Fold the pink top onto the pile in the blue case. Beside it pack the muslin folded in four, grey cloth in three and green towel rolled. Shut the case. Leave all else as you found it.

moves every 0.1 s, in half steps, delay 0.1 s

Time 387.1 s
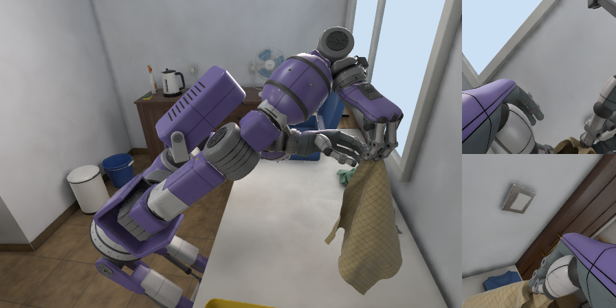C529 R567566364506599487543486411000t514546624i522549625m506554626r487547622e495563369 L565577378559518422420500439040t515480625i521426625m504425625r487425622e532611459

L501506496494500494500
L501506496494500494500
L501506496494500494500
L501506496493500496500
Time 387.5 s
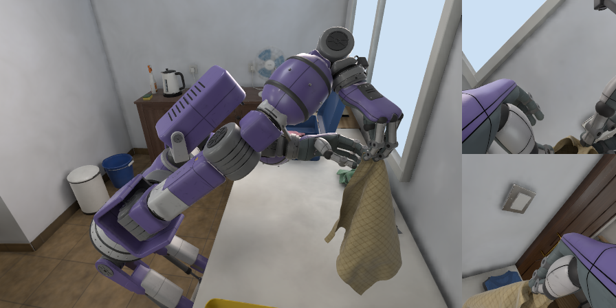C529 R567566364506599487543486411000t514546624i522549625m506554626r487547622e495563369 L565578377560511421420501439040t515480625i521426625m504425625r487425622e532615459

L501504496491500495500
L502502494492500493500
L505504491494500494500
L507502490
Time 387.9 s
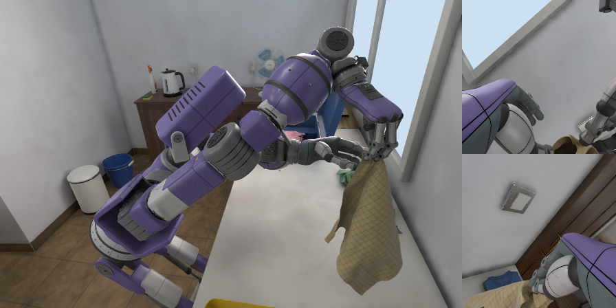C529 R567566364506599487543486411000t514546624i522549625m506554626r487547622e495563369 L566579376560504420420500439040t515480625i521426625m504425625r487425622e532617459

L511502485498498499500
L512500481
L515500478
L517500480
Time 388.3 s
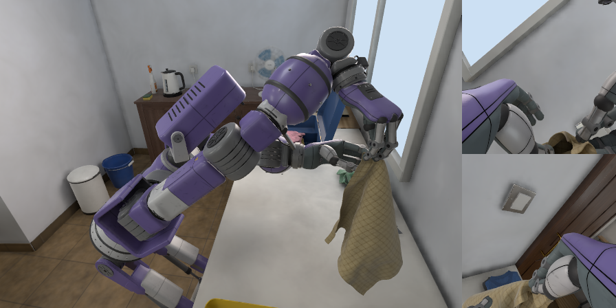C529 R567566364506599487543486411000t514546624i522549625m506554626r487547622e495563369 L568579372561504421421500439040t515480625i521426625m504425625r487425622e531617456

L517500480
L515500479e499492491
L514500483
L510498488
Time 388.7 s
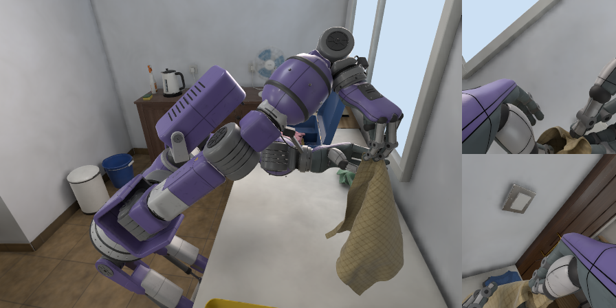C529 R567566364506599487543486411000t514546624i522549625m506554626r487547622e495563369 L571579369561504421421500439040t515480625i521426625m504425625r487425622e531616454

L504500493
hold
L500500500
hold
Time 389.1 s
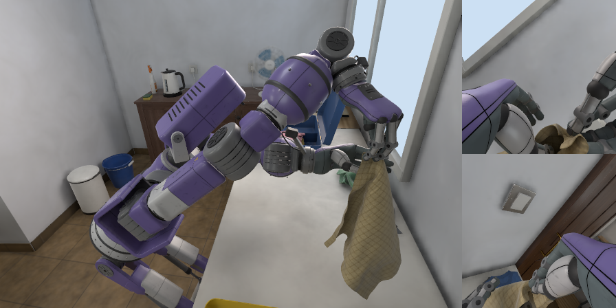C529 R567566364506599487543486411000t514546624i522549625m506554626r487547622e495563369 L572579367561504421421500439040t515480625i521426625m504425625r487425622e531616453

hold
hold
hold
hold
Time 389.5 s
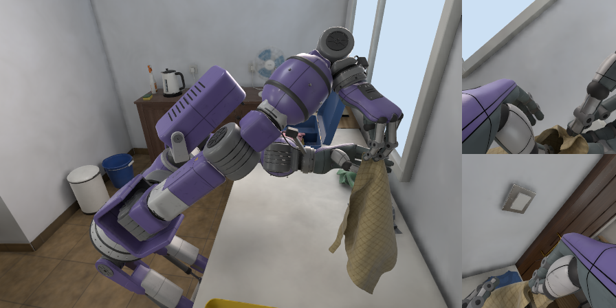C529 R567566364506599487543486411000t514546624i522549625m506554626r487547622e495563369 L572579367561504421421500439040t515480625i521426625m504425625r487425622e531615453

hold
hold
hold
hold
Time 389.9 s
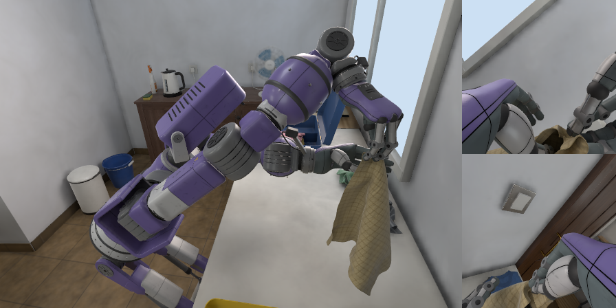C529 R567566364506599487543486411000t514546624i522549625m506554626r487547622e495563369 L572579367561504421421500439040t515480625i521426625m504425625r487425622e531615453

hold
hold
hold
hold
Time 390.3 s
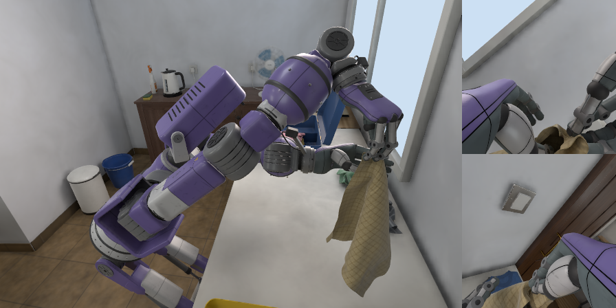C529 R567566364506599487543486411000t514546624i522549625m506554626r487547622e495563369 L572579367561504421421500439040t515480625i521426625m504425625r487425622e531615453

hold
hold
hold
hold
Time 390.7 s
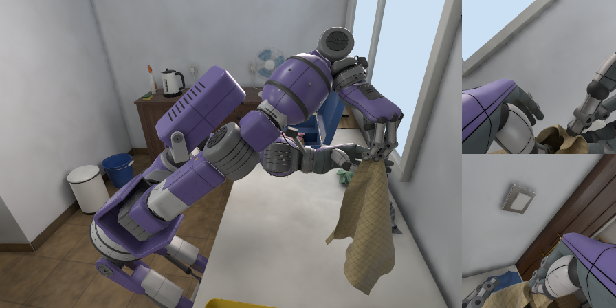C529 R567566364506599487543486411000t514546624i522549625m506554626r487547622e495563369 L572579367561504421421500439040t515480625i521426625m504425625r487425622e531615453

hold
hold
hold
hold
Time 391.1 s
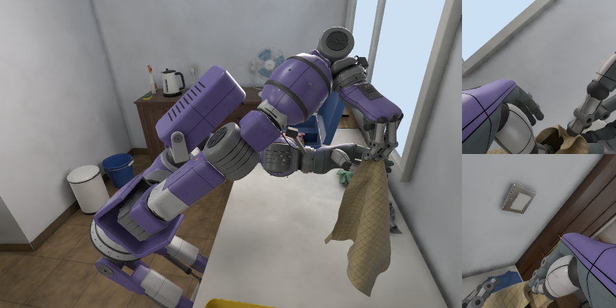C529 R567566364506599487543486411000t514546624i522549625m506554626r487547622e495563369 L572579367561504421421500439040t515480625i521426625m504425625r487425622e531615453

hold
hold
hold
hold
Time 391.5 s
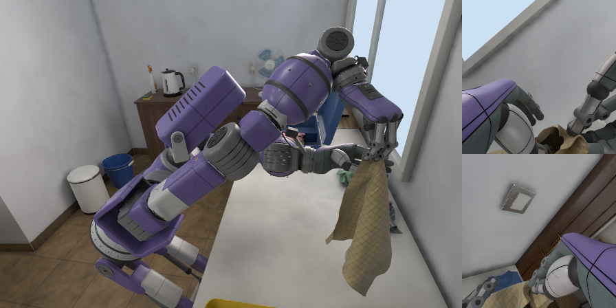C529 R567566364506599487543486411000t514546624i522549625m506554626r487547622e495563369 L572579367561504421421500439040t515480625i521426625m504425625r487425622e531615453

hold
hold
hold
hold
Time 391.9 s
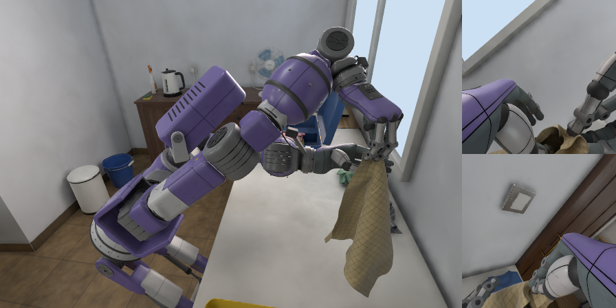C529 R567566364506599487543486411000t514546624i522549625m506554626r487547622e495563369 L572579367561504421421500439040t515480625i521426625m504425625r487425622e531615453

hold
hold
hold
hold
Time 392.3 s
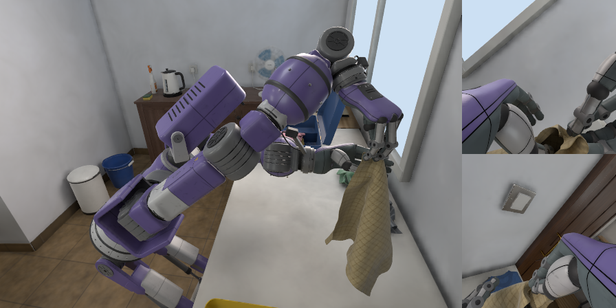C529 R567566364506599487543486411000t514546624i522549625m506554626r487547622e495563369 L572579367561504421421500439040t515480625i521426625m504425625r487425622e531615453

hold
L500510500
L502520501500502500500
L504530501
L503534503502502501500
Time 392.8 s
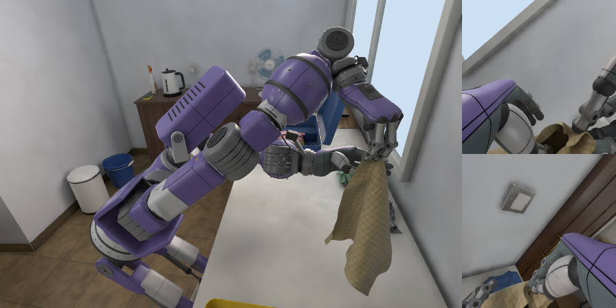C529 R567566364506599487543486411000t514546624i522549625m506554626r487547622e495563369 L573581368561504421420500439040t515480625i521426625m504425625r487425622e531617453

L501536503503500503500e501516511
L501536504e501514511
L500534506503500503500
L500536506
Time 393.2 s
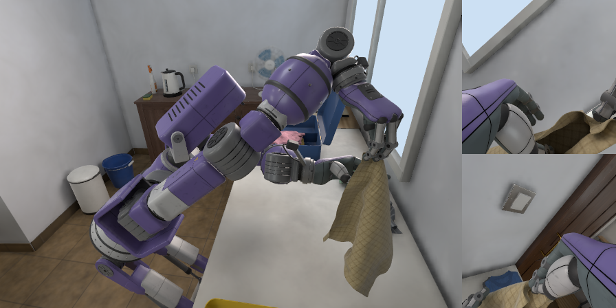C529 R567566364506599487543486411000t514546624i522549625m506554626r487547622e495563369 L573590368560506420420500440040t515480625i521426625m504425625r487425622e531622456

L500536506503500503500
L500536506503500503500
L500534506503500503500e500512513
L502534507503500503500
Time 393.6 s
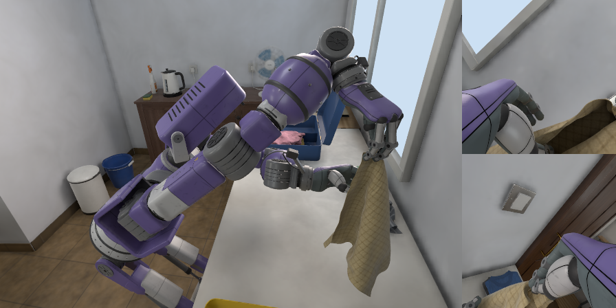C529 R567566364506599487543486411000t514546624i522549625m506554626r487547622e495563369 L573596370560509421420500440040t515480625i521426625m504425625r487425622e531625458

L502534507505500504500
L503536505505500504500
L503534505505500504500
L503536505505500504500
